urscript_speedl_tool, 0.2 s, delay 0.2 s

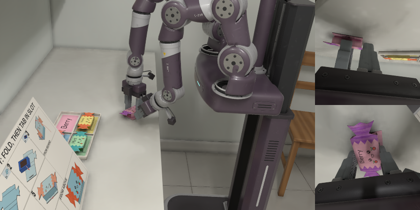R -55 688 1279, 1 100 -2, 77 -2 -64, 50. L -31 667 1189, -54 71 45, -64 0 -77, 0. Base. Camera 712, 3 46 89, 100 -7 0

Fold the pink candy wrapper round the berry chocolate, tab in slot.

speedl(in_tool([0.000, 0.012, 0.011, 0.09, 0.01, 0.02]), a=5) # right
rq_move(124) # right
speedl(in_tool([-0.001, -0.001, 0.001, 0.00, 0.00, 0.00]), a=5) # left
rq_move(255) # left
set_base([0.000, 0.000, 0.00])
